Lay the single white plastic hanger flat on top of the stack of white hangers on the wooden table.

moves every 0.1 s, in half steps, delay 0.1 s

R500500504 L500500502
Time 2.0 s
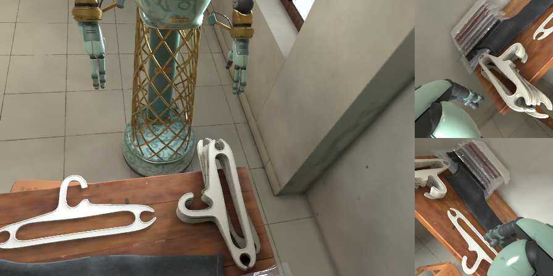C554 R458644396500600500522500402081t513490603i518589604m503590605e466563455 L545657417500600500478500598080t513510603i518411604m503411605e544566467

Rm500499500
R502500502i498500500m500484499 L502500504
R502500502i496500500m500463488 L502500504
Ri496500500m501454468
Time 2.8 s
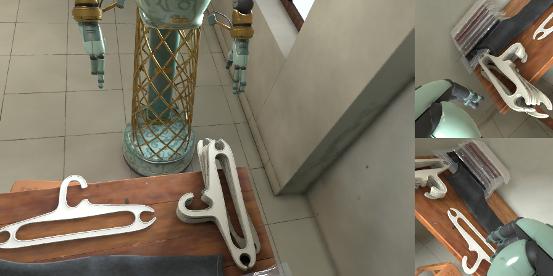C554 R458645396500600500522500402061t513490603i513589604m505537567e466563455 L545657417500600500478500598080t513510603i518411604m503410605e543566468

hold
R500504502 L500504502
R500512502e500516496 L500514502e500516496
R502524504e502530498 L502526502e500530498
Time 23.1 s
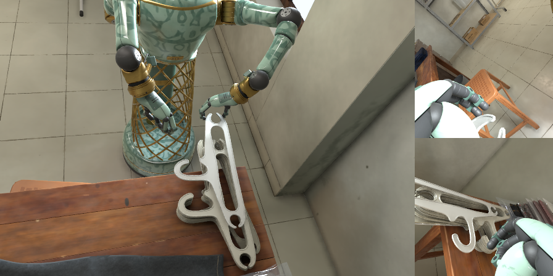C554 R497671378500600500577500437030t513510591i513569591m505537563e466609441 L540697413500600500599500514055t513495605i518427605m504427605e583632458

L503500458498498500500
L503500462
L503498468
L502500476
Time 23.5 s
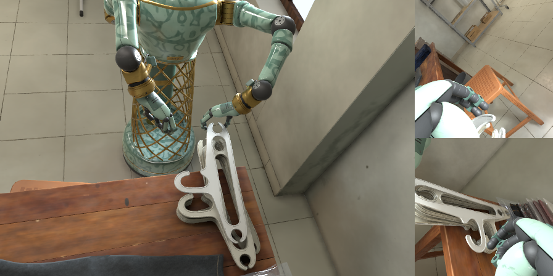C554 R497671378500600500577500437030t513510591i513569591m505537563e466609441 L541697403500600500599500515055t513495605i518427605m504427605e578635452

L500500484
hold
L500500500
hold
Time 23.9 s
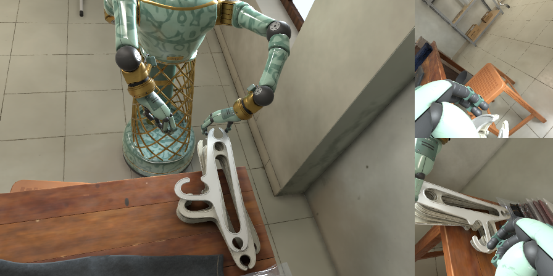C554 R497671378500600500577500437030t513510591i513569591m505537563e466609441 L541697400500600500599500515055t513495605i518427605m504427605e577637451

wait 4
L500498504
hold
L500500504
hold
hold
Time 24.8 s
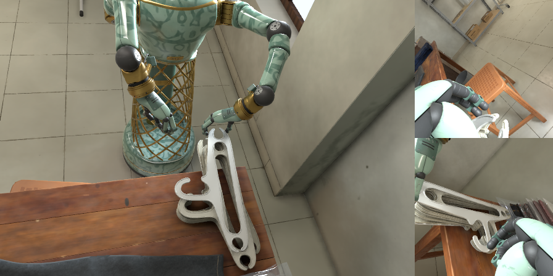C554 R497671378500600500577500437030t513510591i513569591m505537563e466609441 L542697400500600500599500515053t513493605i518427605m504427605e577637451

Lt500498500
Lt500494500i500503500m500502500
Lt500499500i500501500m500501500
Lt500496500i500503500m500502500
Lt500494500i500503500m500503500
Lt500493500i500503500m500504500
L498500500i500503500m500505500
L500500492500498500500i500503500
L500500484t500494499m500506499
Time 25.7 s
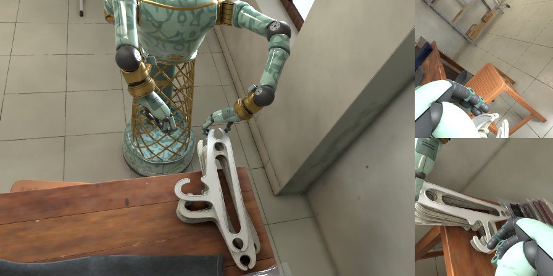C554 R497671378500600500577500437030t513510591i513569591m505537563e466609441 L542697399500600500599500515048t513491605i518432605m504427606e576637450

L500500476500496500500
L502500472500496498500t499496500
L502500474500496498500t499497500i500499500m500504500
L500498480t499498500i500498500
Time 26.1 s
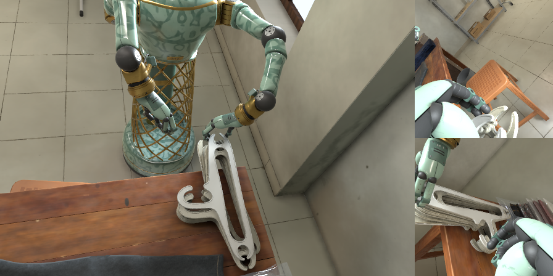C554 R497671378500600500577500437030t513510591i513569591m505537563e466609441 L542697393500600500598500517047t513491605i518434605m503428605e571641446

L500498486498498500500
L500500494t500498500i500498500
hold
Lt500497500
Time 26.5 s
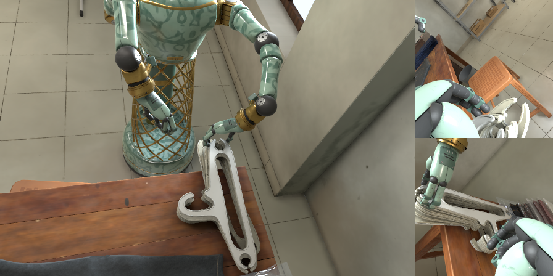C554 R497671378500600500577500437030t513510591i513569591m505537563e466609441 L543697389500600500598500519049t513492605i518431605m503428606e569643445

Lt500494500i500501500
Lt500492499i500503499m500504499
Lm500505499
Lt500494500i500501500m500505499
Lt499497500i500499501m500504500
Lt499498500i500498501
Lt499498500i500498500
Lt499499500
hold
Lm500502500
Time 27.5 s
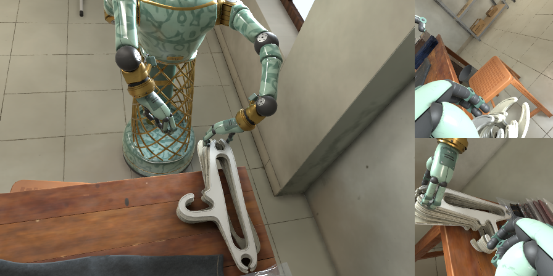C554 R497671378500600500577500437030t513510591i513569591m505537563e466609441 L543697389500600500598500519050t513492605i518431605m503428606e569643445

Lt500499500m500501500
Lt500501500m500499500
Lt500502500i500498500m500497500
Lt500503500i500496500m500496500
Lt500504500i500495500m500495500
Lt500507500i500491500m500494500
Lm500496500
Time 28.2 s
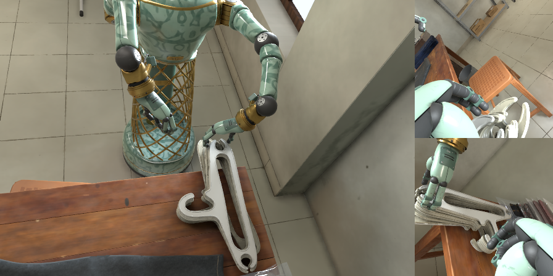C554 R497671378500600500577500437030t513510591i513569591m505537563e466609441 L543697389500600500598500519061t512497605i518425605m503422606e569643445

hold
hold
L498498506
L498486510
L500472516
